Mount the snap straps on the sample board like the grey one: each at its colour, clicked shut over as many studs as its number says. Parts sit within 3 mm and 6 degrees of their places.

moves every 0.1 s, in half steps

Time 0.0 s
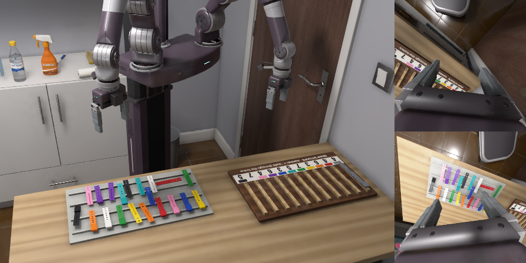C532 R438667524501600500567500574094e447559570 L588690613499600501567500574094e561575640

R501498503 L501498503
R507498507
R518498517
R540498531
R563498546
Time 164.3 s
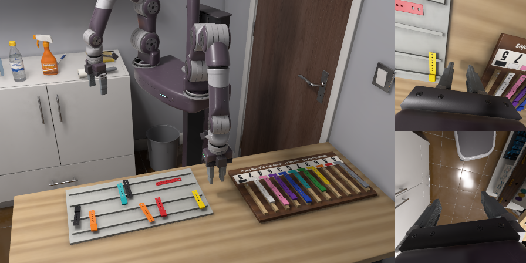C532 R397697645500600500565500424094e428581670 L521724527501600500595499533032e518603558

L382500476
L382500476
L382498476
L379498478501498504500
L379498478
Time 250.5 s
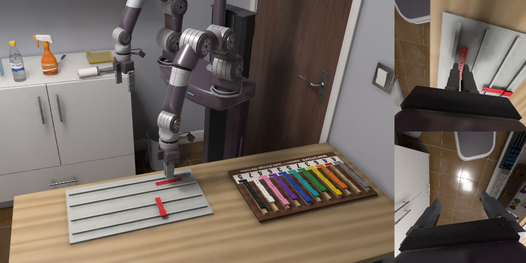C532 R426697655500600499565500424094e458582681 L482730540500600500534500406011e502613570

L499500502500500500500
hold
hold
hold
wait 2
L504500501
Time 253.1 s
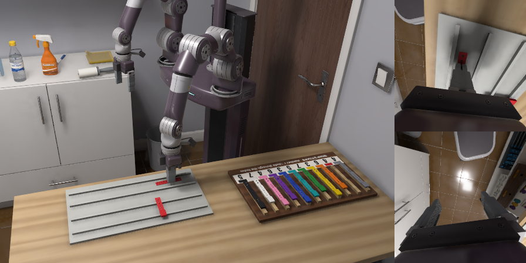C532 R426697655500600499565500424094e458582680 L484735540500600500535500406002e502617568

L504470501
L512452502500496500500
L528446505500492500500
L560456509500484500500
L591472511500476500500
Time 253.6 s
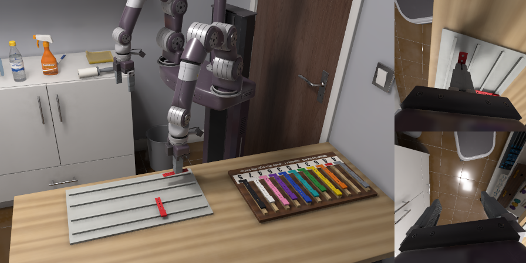C532 R426697655500600499565500424094e458582681 L493724541499600500542500409002e508607571

L610488510502470501500
L614496512501470498500
L614500512501470498500
L615500514501468498500
L615500514501468498500
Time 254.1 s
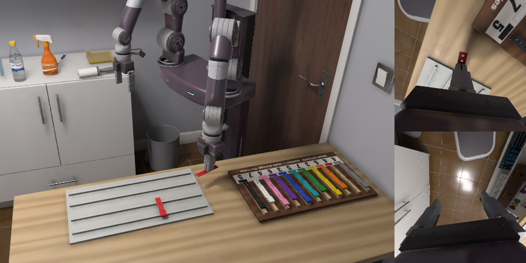C532 R426697655500600499565500424094e458582680 L522724544499600500566501425002e526602571

L618500513501468498500
L618500513501470496500
L617500515501468496500
L615500514499468497500
L615500514499468497500
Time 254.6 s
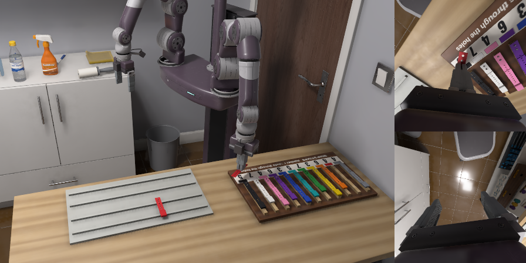C532 R426697655500600499565500424094e458582680 L551724547499600500584501446002e545602572

L615500514501470496500
L617500515501470496500
L618500513501468498500
L616500512501468498500
L615500514501468498500
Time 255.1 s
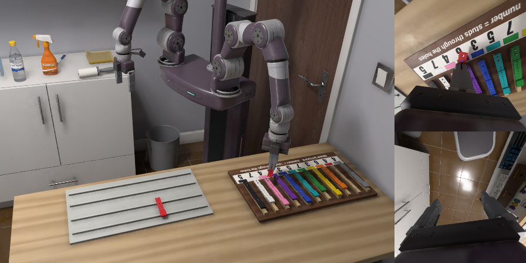C532 R426697655500600499565500424094e458582680 L581724550499600500596501471002e563604576

L615498514501468498500
L615498514501468498500
L613498514501470496500
L613500514501470496500
L613500514499468497500
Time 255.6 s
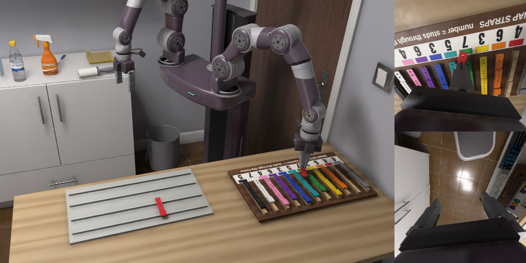C532 R426697655500600499565500424094e458582680 L610724553499600501600501499002e579609580

L615500514499468497500
L613498514501470498500
L611498513501470498500
L605500513501470498500
L587506511499476497500
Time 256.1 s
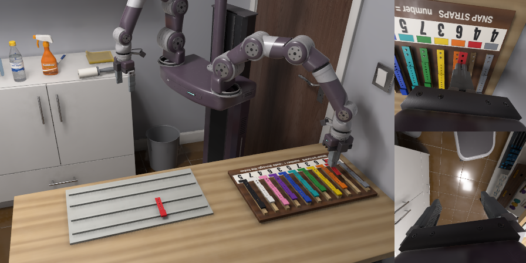C532 R426697655500600499565500424094e458582680 L638725556499600500597501526002e594620584

L563512508499482497500
L534514505501490498500
L512510502501496498500
hold
L498500499
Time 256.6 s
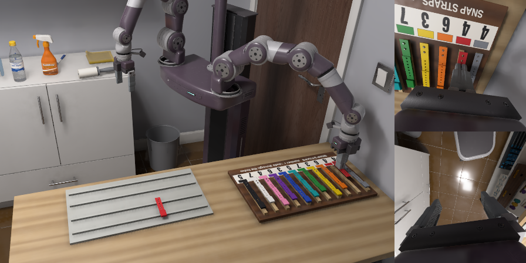C532 R426697655500600499565500424094e458582680 L645727557500600500595500532002e598626584

hold
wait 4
L496498501
hold
L496498501
hold
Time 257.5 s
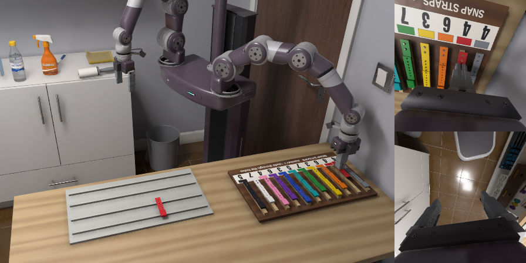C532 R426697655500600499565500424094e458582680 L644727556500600500595500531002e598626584

hold
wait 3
L496508499
L496518499498500499500
L496524501
L497524501
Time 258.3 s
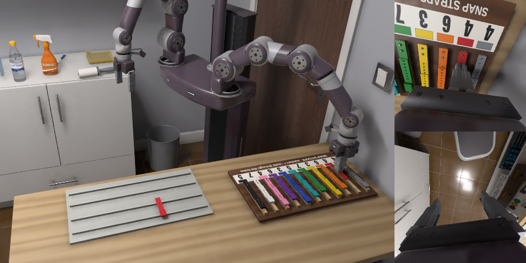C532 R426696655500600499565500424094e458582680 L644731556500600499595500531002e599628584

L496522501
L495528503
L495530503
L495530503
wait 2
L495522503
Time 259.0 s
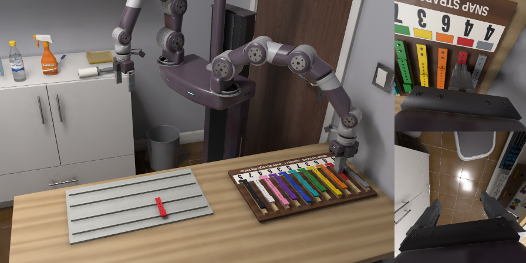C532 R426697656500600499565499424094e458582680 L644731556501600498595500532002e599629584

L496514501
L496506501
L497500501
L497498501
L497496501502500501510
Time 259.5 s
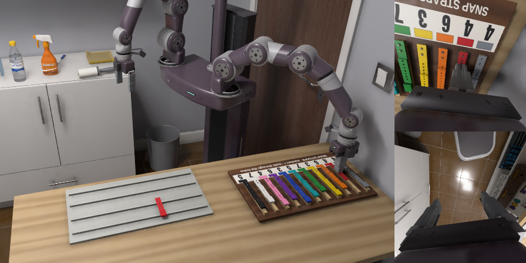C532 R426696655500600499565500424094e458582680 L644731556500600499595501532002e599629584

L497496501500500500509
L497496501500500500500
L497498501
hold
hold
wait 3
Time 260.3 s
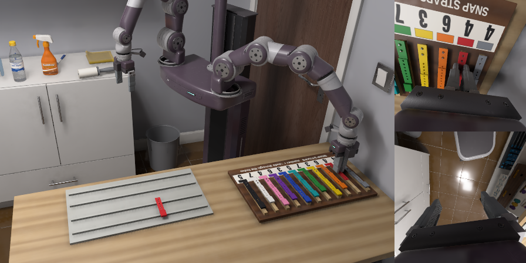C532 R426696655500600499565500424094e458582680 L644731556500600499595501532011e599629584

L497482501
L494468498500500500521
L477462493
L454466485498500499500
L426478474
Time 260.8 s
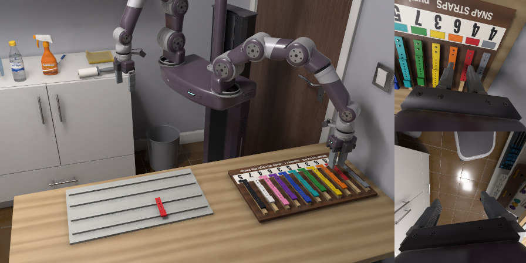C532 R426696655500600499565500424094e458582680 L638724554500600499595500532032e595622584

L404490467498500499500
L392496463498500499500
L390498462496500501500
L392500463
L392498463497500501500
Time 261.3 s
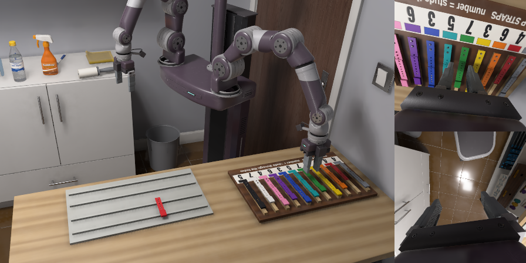C532 R426697655500600499565500424094e458582680 L610724544501600497595500532032e581612578

L391498460496500501500
L391500460
L390500462496500501500
L390498462
L390498462
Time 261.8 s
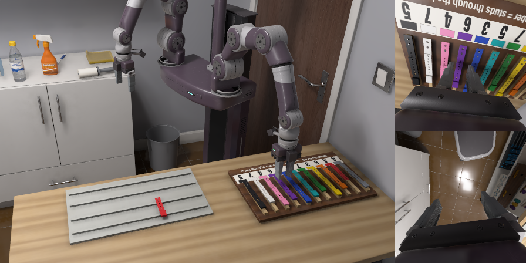C532 R426697655500600500565500424094e458582680 L583723534502600494595500532032e565607571

L390500462
L390500462497500501500
L390498462
L390498462
L390498462496500501500
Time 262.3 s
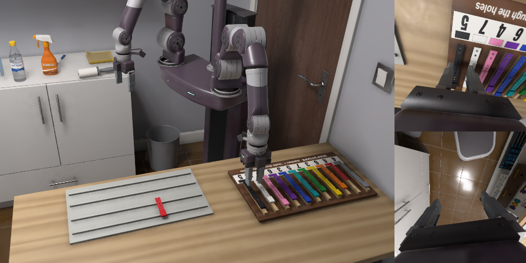C532 R426697655500600500565500424094e458582680 L555724525503600493595499532032e548607565

L388498462494500500500
L388496462494500500500
L391498460494502500500
L393498461
L390498462496500501500
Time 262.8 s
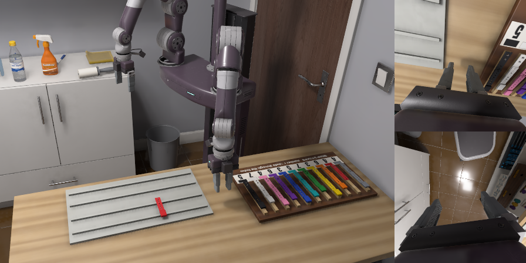C532 R426697655500600500565500424094e458582680 L527724514504599489595499531032e531610562

L390498462496500501500
L390498462496500501500
L392498465496500501500
L392498465
L392498463496500501500
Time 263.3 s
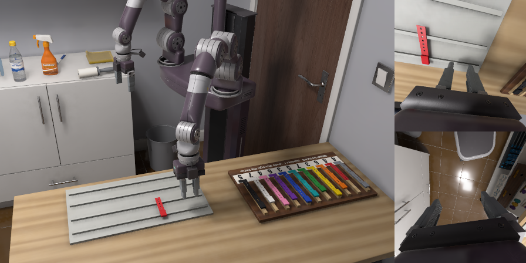C532 R426697655500600499565500424094e458582680 L499724505506599486595499531032e514617559

L394498464
L400500465496500501500
L420510474
L443518482
L471518491
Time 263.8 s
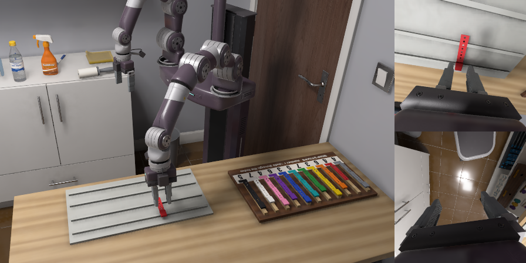C532 R426697655500600499565500424094e458582681 L478726498506599485595499531032e502628557

L490512497
L500504500
hold
hold
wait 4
L503498503
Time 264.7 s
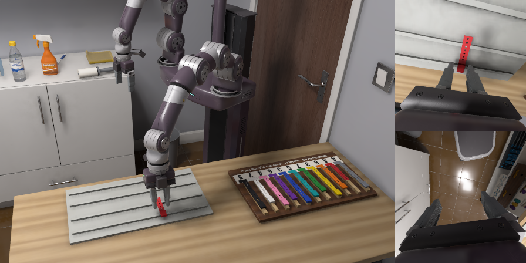C532 R426697655500600499565500424094e458582681 L478728497506599484595500531032e501631556

hold
hold
hold
L507506492
L512516483
L511522485
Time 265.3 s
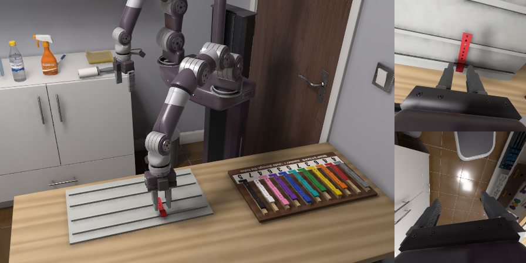C532 R426697655500600499565500424094e458582681 L479729495506599484595500531032e502633555

L507520492
L503514497497500501500
L502506501
hold
L501498503
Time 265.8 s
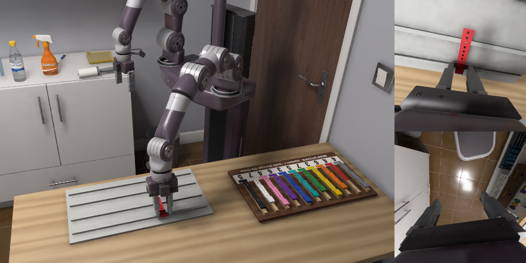C532 R426697655500600499565500424094e458582681 L480733494505598483595500531032e502636554

hold
L499498502500500500468
hold
hold
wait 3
L501482503
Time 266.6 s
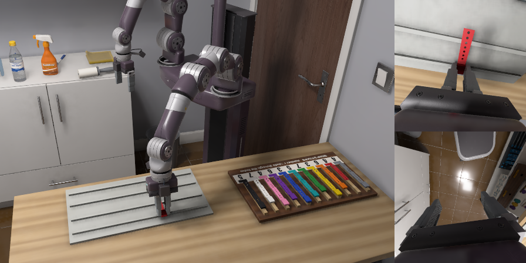C532 R426697655500600499565500424094e458582681 L480733494505599484595500531019e502636554

L505466504
L521454507
L543454510
L573464515
L598480523501500498500
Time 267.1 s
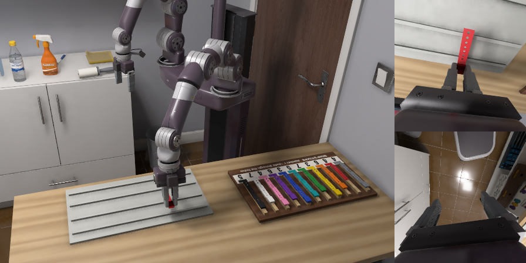C532 R426697655500600499565500424094e458582681 L488724496505598483595501531019e508625556

L610492525
L612498526
L612500526
L613498526
L612498524
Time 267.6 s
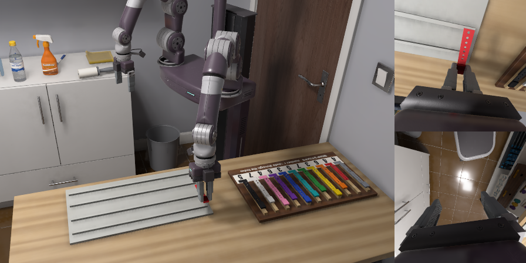C532 R426697655500600500565500424094e458582680 L517723502505598483595501531019e524615558

L612500524
L612500526
L612498526
L613498526
L613498526
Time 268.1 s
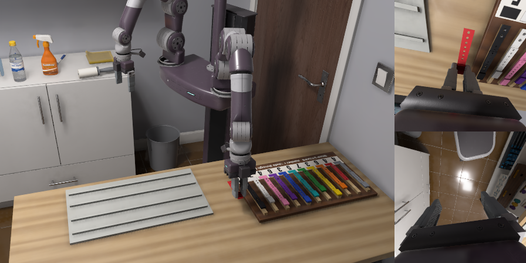C532 R426697655500600499565500424094e458582680 L546723508504599483595501531019e540611560

L613500526
L613498526
L613498526
L613498526
L612500526
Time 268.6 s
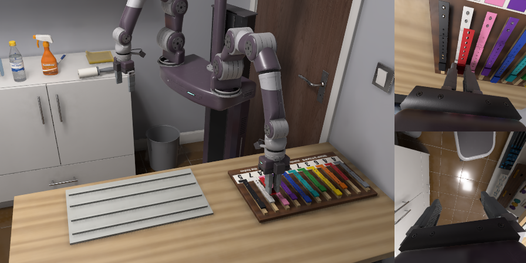C532 R426697655500600499565500424094e458582680 L575723514504599483595501531019e558611564

L612500526
L612498526
L614498524
L612500526
L612498526
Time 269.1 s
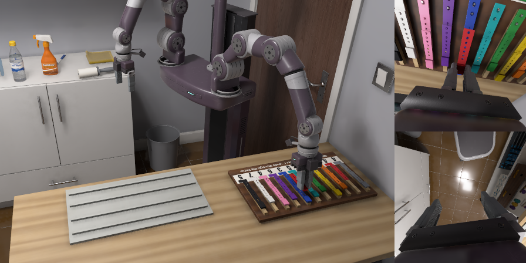C532 R426697655500600499565500424094e458582680 L604724521504599483595502531019e574616569

L612498526501500496500
L612498524
L612500526
L612498526
L610498525
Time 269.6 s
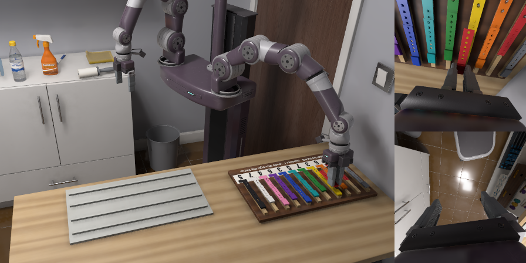C532 R426697655500600499565500424094e458582680 L633724527504599484595501531019e589625574

L604500523
L586502519
L563506514
L535508507
L514508502
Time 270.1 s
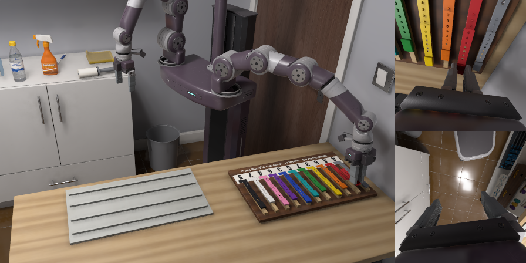C532 R426696655500600499565500424094e458582680 L652725531505599484595501531019e599638577

hold
hold
hold
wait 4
L496498501
L494498500
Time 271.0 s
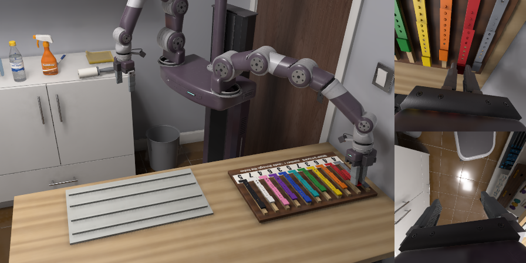C532 R426697655500600499565500424094e458582680 L652726531505599484595500531019e599638577

hold
hold
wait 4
L499506502
L499514502498500499500
L499518502
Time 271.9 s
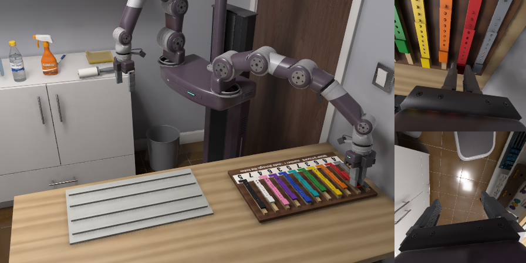C532 R426697655500600499565500424094e458582680 L652728531505598483595500531019e599639577

L499516502
L499510502
L499502502500500500510
L497500501500500500509
hold
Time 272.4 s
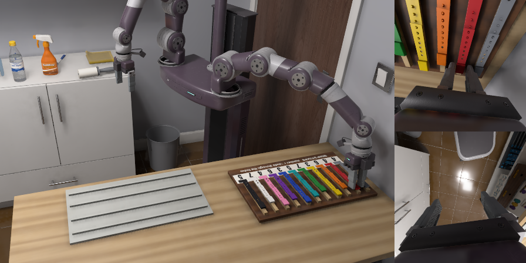C532 R426697655500600499565500424094e458582680 L652730531505598483595500531028e600641577

L497498501
hold
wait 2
L497488501
L496478505
L490480524508500502500
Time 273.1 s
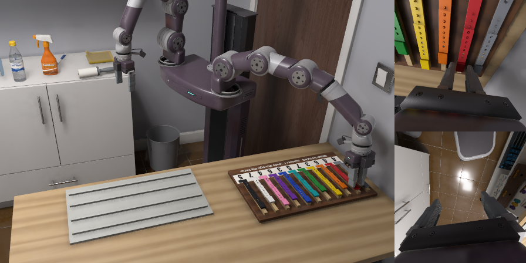C532 R426697655500600499565500424094e458582680 L652728532505598483595500531028e599639577

L486490544515500505481
L481498551519500506500
L482502549519500506500
L486504537515500505500
L489506526510500503500
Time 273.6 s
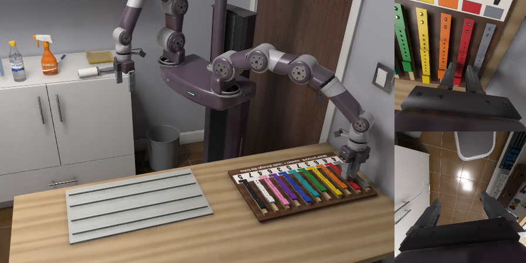C532 R426697655500600499565500424094e458582680 L649728543500600498595500531028e599636578

L494508513
L496506505502500501500
L497512501
L497518501
L497522501
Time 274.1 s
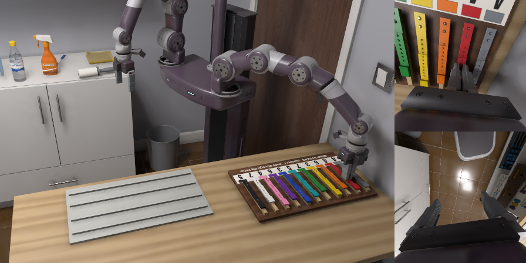C532 R426697655500600499565500424094e458582680 L648731544500600499595500531008e599637578

L495530503
L495534503
L495534503
hold
hold
L495518503
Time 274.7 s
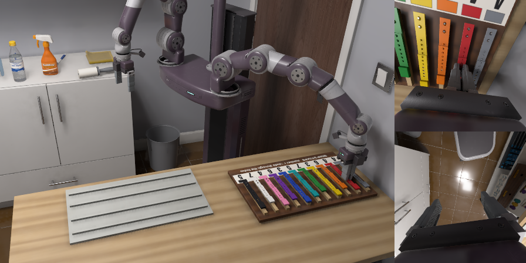C532 R426697656500600499565499424094e458582680 L648731544501600499595500531008e600639578

L493500502499500502540
L487468502499500502540
L477438501500500500540
L460432500498500499540
L441454500500500500539
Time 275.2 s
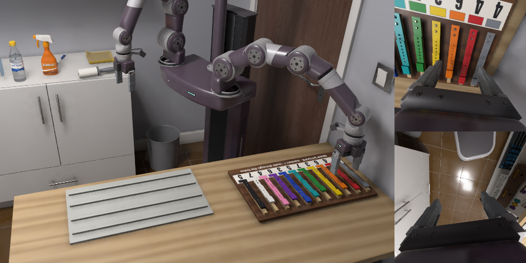C532 R426697655500600499565500424094e458582681 L642721544500600499595500531094e596627579

L420470495
L404476492
L395476493
L390476496
L390474496
